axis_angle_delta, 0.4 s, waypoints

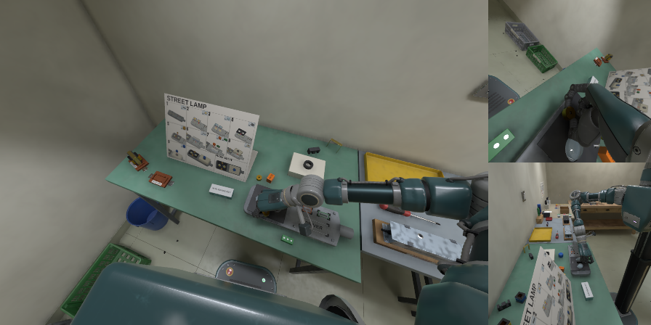R 333 -26 896, 3 2 -100, -10 99 2, 3, tips 5 34 107, 29 60 108, 6 45 69, -10 42 62, -21 41 56. Base. Camera 124 11 1511, 56 12 -82, 20 -98 0

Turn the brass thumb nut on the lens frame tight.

position: 0.0 -0.1 0.0; gripper: 0.0; thumb: 1.0 0.7 -0.4; index: -0.6 -0.9 -0.5; middle: 0.0 0.0 -0.1; ring: 0.0 0.0 -0.1; little: 0.0 0.0 0.0
base: 0.0 0.0 0.0
